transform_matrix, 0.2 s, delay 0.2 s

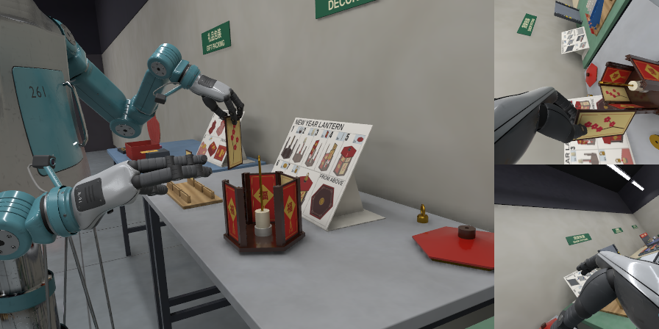R 380 -224 265, 78 61 -13, 60 -68 43, 96, tips 15 -12 123, 21 106 124, 4 106 125. L 457 276 304, 38 46 -80, -83 54 -8, 1, tips 15 -38 124, 21 -54 126, 4 -55 126. Base. Camera 465 -773 385, 2 98 -19, 100 -4 -7
right matrix: -0.174 0.600 0.781 0.380 0.409 -0.678 0.611 -0.224 0.896 0.425 -0.127 0.265; gripper: 0.096; thumb: 0.015 -0.012 0.123; index: 0.021 0.106 0.124; middle: 0.004 0.106 0.125
left matrix: -0.399 -0.835 0.380 0.457 -0.698 0.545 0.464 0.276 -0.594 -0.080 -0.800 0.304; gripper: 0.001; thumb: 0.015 -0.038 0.124; index: 0.021 -0.054 0.126; middle: 0.004 -0.055 0.126
base: 0.000 0.000 0.000

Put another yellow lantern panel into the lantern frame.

right matrix: -0.174 0.600 0.781 0.380 0.409 -0.677 0.612 -0.224 0.896 0.425 -0.127 0.265
left matrix: -0.483 -0.763 0.431 0.454 -0.647 0.642 0.412 0.224 -0.591 -0.080 -0.803 0.297; gripper: 0.000; thumb: 0.015 -0.041 0.124; index: 0.021 -0.053 0.125; middle: 0.004 -0.054 0.125
